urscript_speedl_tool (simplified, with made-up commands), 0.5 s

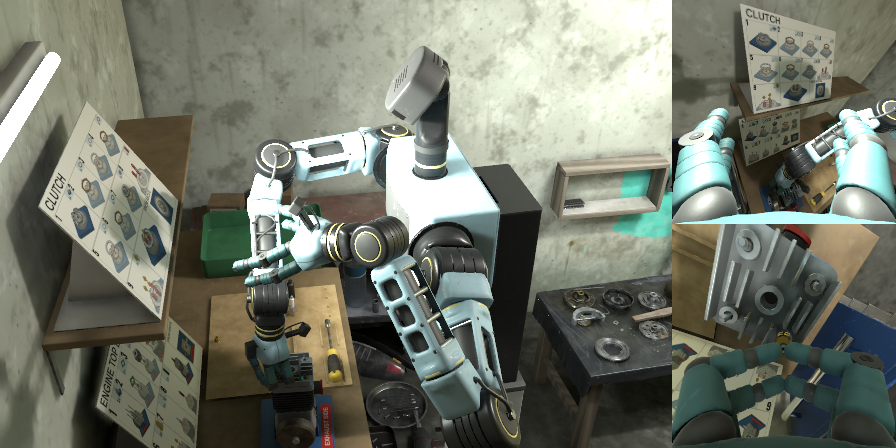R -175 1100 1068, -8 100 -4, 51 0 -86, 1, tips 19 -9 108, 19 8 108, -19 6 108, -19 -6 108. L -136 666 953, -82 32 47, 41 -24 88, 112, tips 19 66 131, 19 -66 131, -19 -66 131, -19 66 131. Base. Camera 1305, -2 55 83, 100 3 0

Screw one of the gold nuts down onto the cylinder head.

right: speedl(in_tool([0.019, -0.035, -0.001, 0.20, 0.00, 2.03]), a=5)
right: rq_move(255)
right: set_thumb([0.000, 0.000, 0.000])
right: set_index([0.000, 0.000, 0.000])
right: set_middle([0.000, 0.000, 0.000])
right: set_ring([0.000, 0.000, 0.000])
left: speedl(in_tool([0.000, 0.000, 0.000, 0.00, 0.00, 0.00]), a=5)
left: rq_move(0)
left: set_thumb([0.000, 0.000, 0.000])
left: set_index([0.000, 0.000, 0.000])
left: set_middle([0.000, 0.000, 0.000])
left: set_ring([0.000, 0.000, 0.000])
set_base([0.000, 0.000, 0.000])
